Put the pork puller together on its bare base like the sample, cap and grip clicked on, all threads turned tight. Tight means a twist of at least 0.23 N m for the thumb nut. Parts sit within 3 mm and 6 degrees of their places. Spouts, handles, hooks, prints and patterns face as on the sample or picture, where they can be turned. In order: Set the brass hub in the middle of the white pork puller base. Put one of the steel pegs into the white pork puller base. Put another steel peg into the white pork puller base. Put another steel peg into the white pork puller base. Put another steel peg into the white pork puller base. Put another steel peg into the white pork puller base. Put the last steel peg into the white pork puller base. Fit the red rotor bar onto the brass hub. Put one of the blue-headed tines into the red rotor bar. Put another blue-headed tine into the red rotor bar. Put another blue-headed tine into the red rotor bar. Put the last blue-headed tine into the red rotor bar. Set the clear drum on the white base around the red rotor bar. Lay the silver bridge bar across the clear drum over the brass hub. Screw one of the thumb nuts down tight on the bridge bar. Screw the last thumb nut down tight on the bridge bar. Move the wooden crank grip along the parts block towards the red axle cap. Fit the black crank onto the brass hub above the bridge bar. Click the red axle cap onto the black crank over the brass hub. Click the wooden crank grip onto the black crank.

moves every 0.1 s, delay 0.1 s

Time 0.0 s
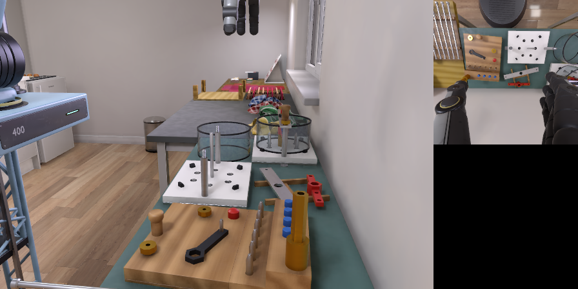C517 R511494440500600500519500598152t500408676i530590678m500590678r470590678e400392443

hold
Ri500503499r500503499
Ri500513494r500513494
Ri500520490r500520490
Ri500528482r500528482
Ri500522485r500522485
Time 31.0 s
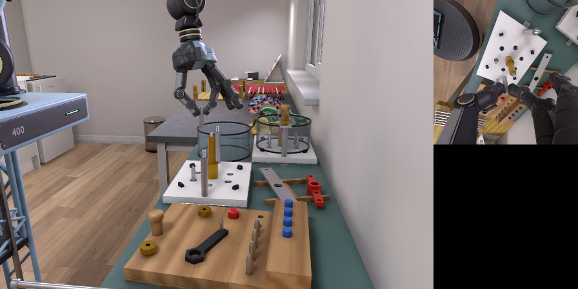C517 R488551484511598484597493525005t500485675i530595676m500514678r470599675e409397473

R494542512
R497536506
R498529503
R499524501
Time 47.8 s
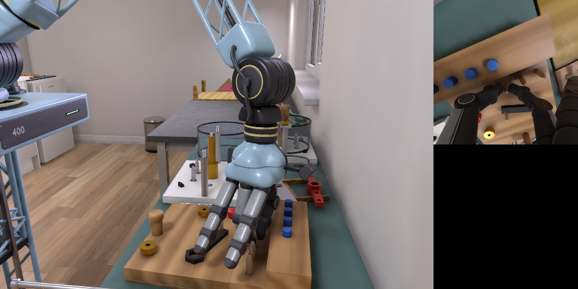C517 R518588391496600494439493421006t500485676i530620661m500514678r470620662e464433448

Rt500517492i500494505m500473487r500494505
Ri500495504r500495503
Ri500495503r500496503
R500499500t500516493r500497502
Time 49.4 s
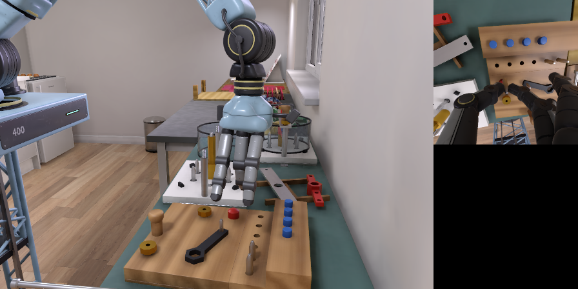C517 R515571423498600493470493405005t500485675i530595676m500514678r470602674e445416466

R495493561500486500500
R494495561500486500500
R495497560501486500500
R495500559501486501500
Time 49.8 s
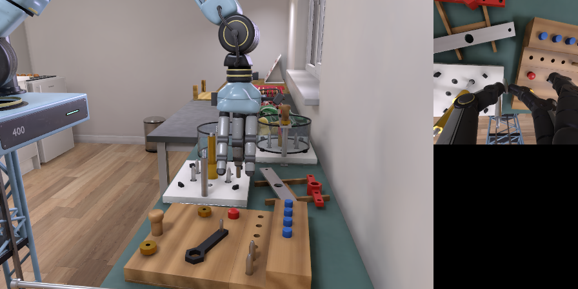C517 R513568450500600492492492401005t500485675i530595676m500514678r470602674e437413477

R495503553500488501500
R496505547500489500500
R497507539501491500500
R497509531501493500500
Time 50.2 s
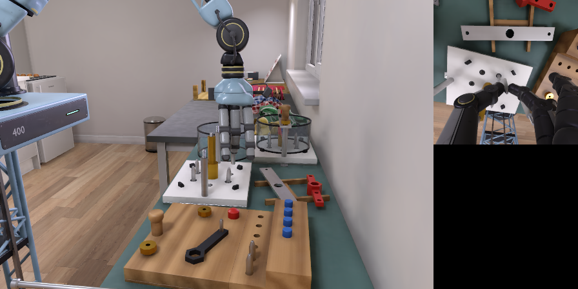C517 R511570473501600492510492401005t500485675i530595676m500514678r470602674e435414485

R498511525501494500500
R498512520500494500500
R499514515500496500500
R499516511
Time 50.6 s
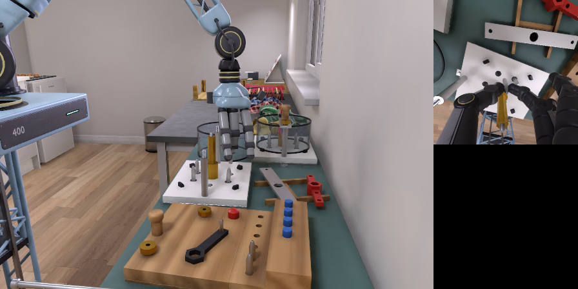C517 R510575483501600492519492402005t500485675i530595676m500514678r470602674e436417490

R500515507
R500511503
R499506500
hold
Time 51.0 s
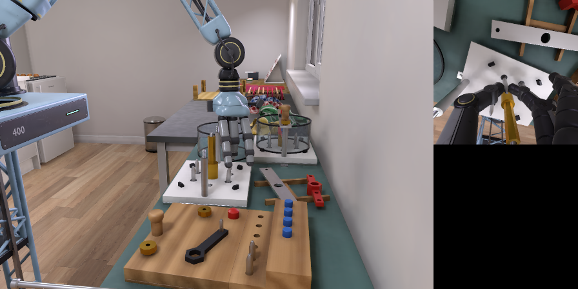C517 R510581486501600493520493402005t500485675i530595676m500514678r470602674e439420492

hold
hold
hold
R501502501
R501506501499499500500
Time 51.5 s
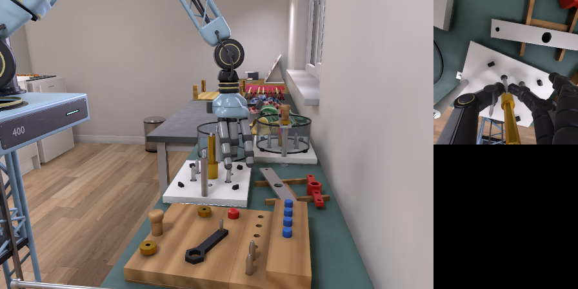C517 R510581486502600493520493402005t500485675i530595676m500514678r470602674e439420491

R500508501
R500509500499500500500
R500509499
R500509500
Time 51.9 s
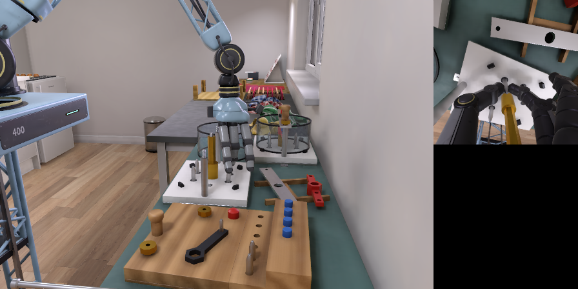C517 R510585486501600491520491402005t500486675i530595676m500514678r470602674e441422493

R499510500
R499511499
R499511499
R499510500
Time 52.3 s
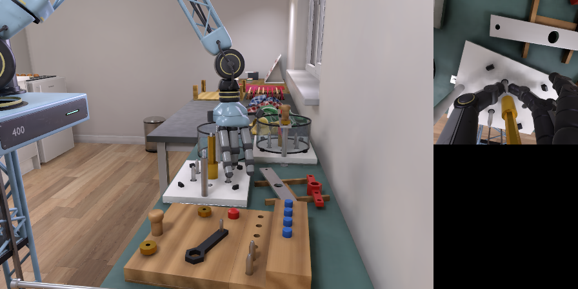C517 R510588486502600491520491402005t500486675i530595676m500514678r470602674e443424494

R499508500
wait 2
R499505500t500508497m500486495r500503498
R499504500t500500501m500499500r500501500
R499503500t500499500m500501500
Rt500499500
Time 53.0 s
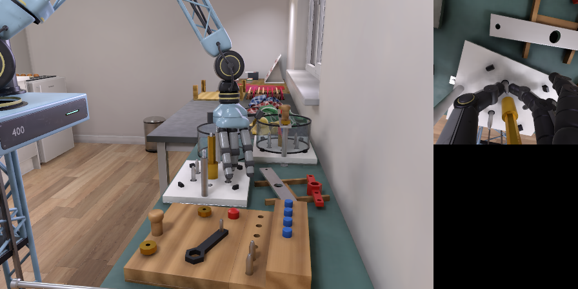C517 R510588486502600491520491402007t500485675i530595676m500516678r470601675e443424494

R500502499t500499499
Rt500498500i500502499m500500499
Rt500494500i500507497m500504500r500505497
R499499500t500497500i500513494m500502500r500510494
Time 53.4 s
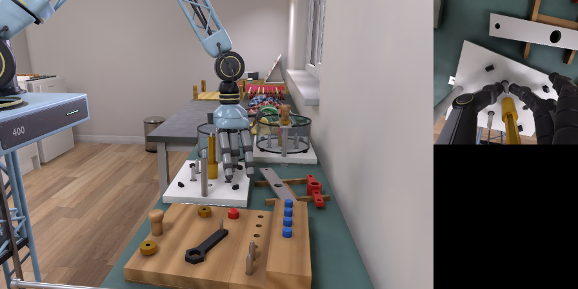C517 R510589486502600491520491402010t500483675i530596675m500517678r470602674e444425494

R499494500t500494500i500513493m500505500r500511492
R500487499t500496500i500515490m500503500r500508494
R501477492i500515489m500502500r500513490
R502470481500500501500i500512491
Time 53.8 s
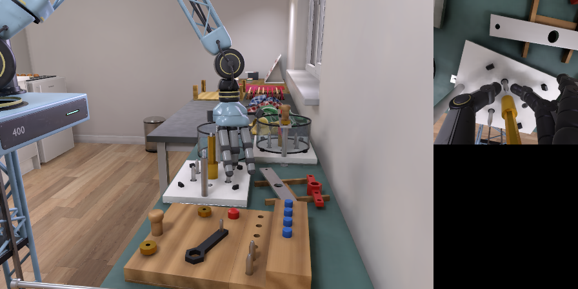C517 R510585486501600491520491402020t500477675i530612667m500521678r470609669e440421492

R502470464i500508494
R503476450500500502500i500506496
R504484442r500504496
R504489439500500502500
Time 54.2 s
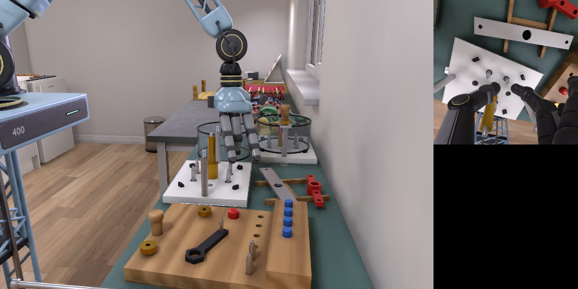C517 R511573469500600492521492402021t500477675i530623658m500521678r470622660e438415480

R503493438500500502500r500503497
R504496438r500505496
R504499438500500501500r500503497
R504501438499500502500r500504496
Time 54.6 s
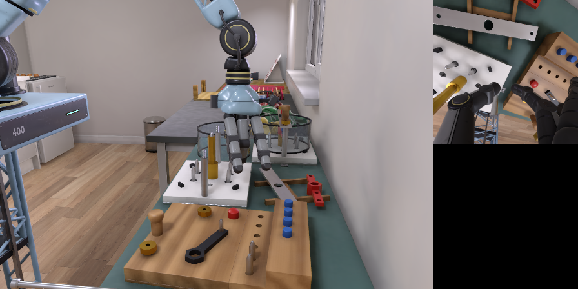C517 R513571441498600492521493403021t500477675i530624657m500521678r470623659e442414466

R504502438r500501499
R504504439500500501500
R503505439500500501500
R503507439499500501500
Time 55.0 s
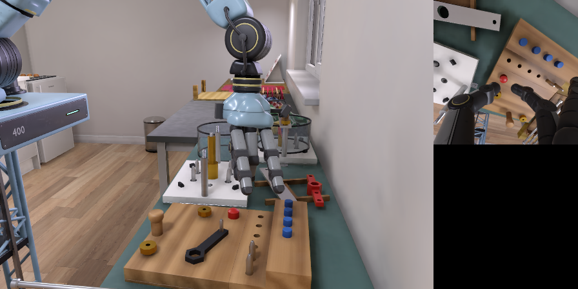C517 R514572414495600492521493403021t500477675i530624657m500521678r470625657e448418452

R504509442499500501500
R503510446
R503511455500500501500
R502510467
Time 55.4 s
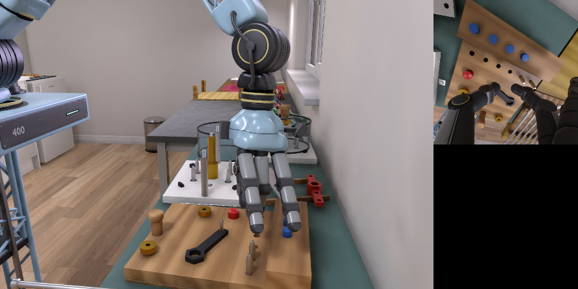C517 R516576389493599492522493403021t500477675i530624657m500521678r470625657e455424439

R501509480
R501507489
R500504495
hold
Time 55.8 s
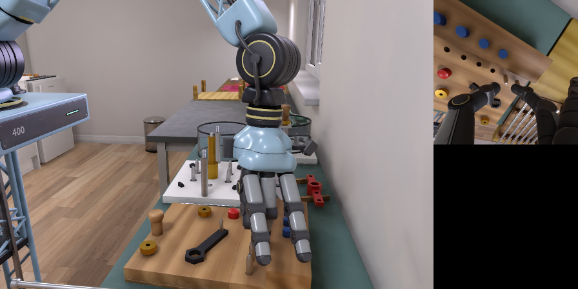C517 R516580381493599492522494403021t500477675i530624657m500521678r470625657e457427435

hold
hold
hold
R499505500
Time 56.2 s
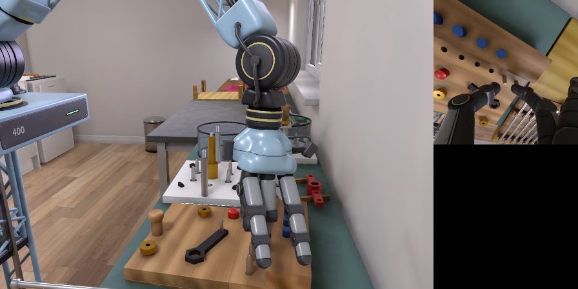C517 R516580381493599492522493403021t500477675i530624657m500521678r470625657e457427435

R499510500t500501500m500499500
R499515500499499500500t500504500m500495500
R499517500
R499515501t500504500m500495500
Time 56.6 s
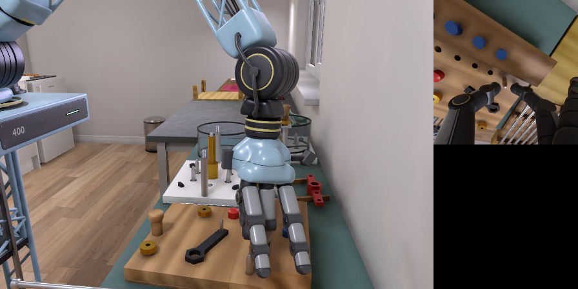C517 R516586381493599491523493403015t500479675i530624657m500518678r470625657e460430435

R500510500t500504500m500495500
R500504500t500504500m500495500
R500501500t500504500m500495500
Rt500502499m500496498
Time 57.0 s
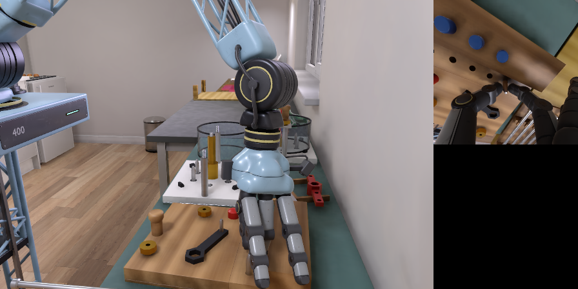C517 R516588381493599491522492403009t500482676i530624657m500514678r470625657e461432434

Rt500508497i500496503m500486494r500495504
Rt500514494i500493506m500478489r500493506
Rt500516493i500493506m500476488r500493506
Rt500516493i500492506m500475488r500492506
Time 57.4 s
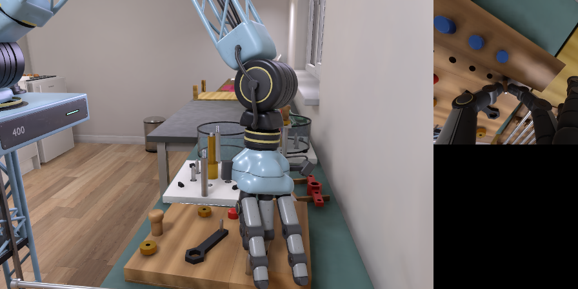C517 R516589381493599491522492403006t500483675i530619662m500512677r470619662e461432434

Ri500492506r500492506
R500498500i500492506r500492506
R500493500i500492505r500492505
R500487500i500492505r500492505
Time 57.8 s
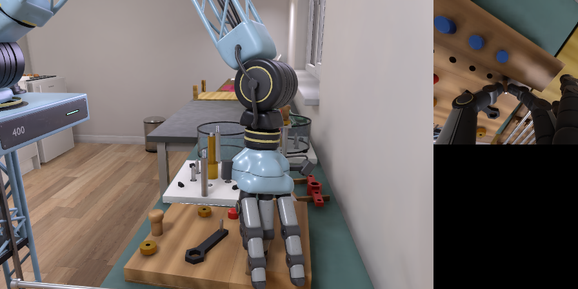C517 R516587381493599491523492403005t500483675i530610669m500512677r470610669e461431435

R499481501500499500500i500493504r500492505
R499478504500497500500i500492504m500476488r500492505
R498476514500494500500
R496473526500491500500i500494503r500497502
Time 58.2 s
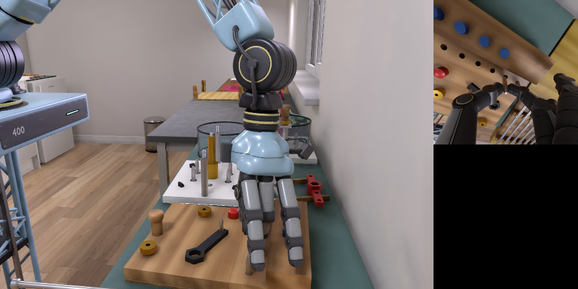C517 R515578384494599490527492404005t500483675i530601674m500512677r470601674e455425437

R494469539500489500500i500494503r500499500
R492466548500488500500
R492466553500487501500
R492467555500488501500r500498501
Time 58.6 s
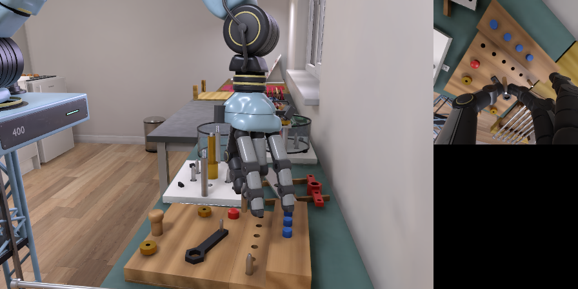C517 R512564404496599489544492411005t500483675i530595676m500512677r470599675e442413448

R492469556501488501500
R490471557501488501500r500497501
R491473557500488501500
R492476559500489501500
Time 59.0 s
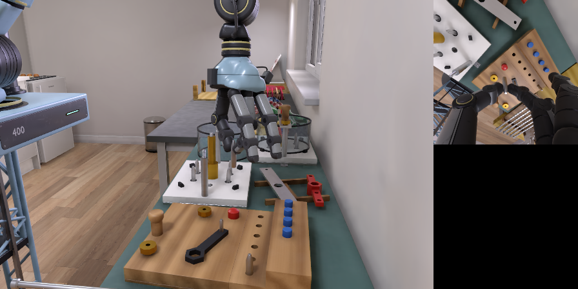C517 R508551428498599488560492420005t500483675i530595676m500512677r470596676e428403457

R491479560501489501500r500498501
R491482561501488501500
R490486562501488501500
R491491563500488500500
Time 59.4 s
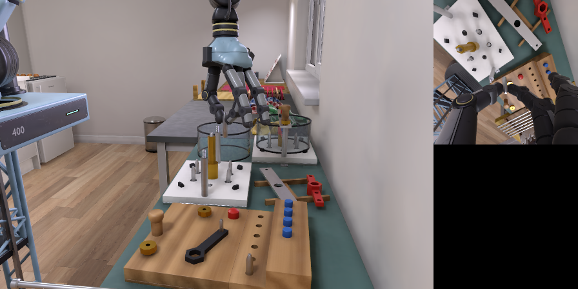C517 R504543456499599489573493432005t500483675i530595676m500512677r470595677e417399464

R490499562500488500500
R490508561501488501500
R491522556501488501500
R493534549501490500500
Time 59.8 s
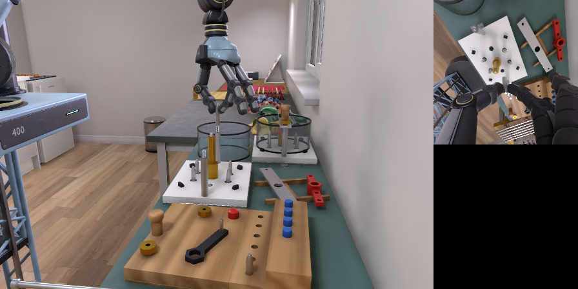C517 R500547482501599488584493446005t500484675i530595676m500512677r470594677e416400472

R494541536501493500500
R497541523501495500500
R498537513
R499532506
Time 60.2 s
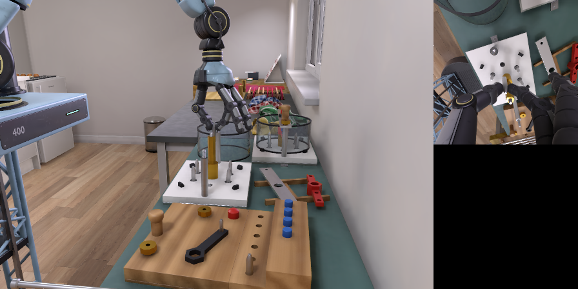C517 R499564494502599488588493454005t500484675i530595676m500512677r470594677e426407481

R499527503
R500524501
R500523500
R500521499
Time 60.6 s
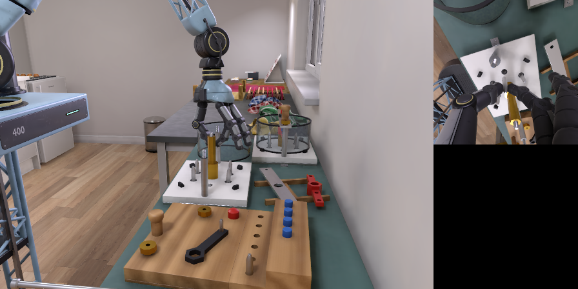C517 R499576495502599489588493453005t500484675i530595676m500512677r470594677e433412485

R500517500
R499512500
R499506500
hold
